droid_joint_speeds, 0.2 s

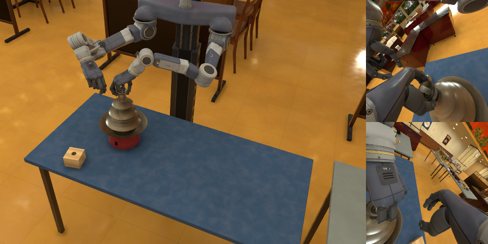R joints 46 78 -44 66 85 -91 -33, 589 -277 396, 4 12 -99, 67 73 11, 33, tips 15 23 124, 23 70 125, 6 71 125, -10 41 66, -22 39 60. L joints -8 82 -68 67 70 -67 3, 488 -212 322, 2 -4 -100, -38 92 -5, 40, tips 16 -19 124, 24 -73 125, 6 -73 125, -10 -43 56, -22 -42 51. Torso joints 585. Base. Camera 1826 325 1338, -76 -12 -64, -21 98 6

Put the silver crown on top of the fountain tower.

[0.00, 0.00, 0.00, 0.00, 0.00, 0.00, 0.00, 0.66, 0.000, 0.000, 0.000, 0.000, 0.000, 0.000, 0.000, 0.000, 0.000, 0.000, 0.000, 0.000, 0.000, 0.000, 0.000, 0.00, 0.00, 0.00, 0.00, 0.00, 0.00, 0.00, 0.42, -0.005, 0.041, 0.000, 0.000, -0.042, 0.000, 0.000, -0.047, 0.000, 0.001, 0.010, 0.012, -0.002, 0.005, 0.010, 0.000, 0.000, 0.000, 0.00]
